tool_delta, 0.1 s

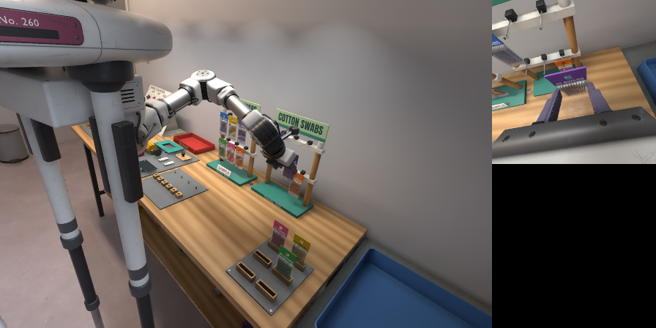R 184 376 745, 51 71 49, 70 0 -72, 49. Base. Camera 1404, 4 45 89, 100 -10 0

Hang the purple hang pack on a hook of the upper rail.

R541482528499501501499 B500500500
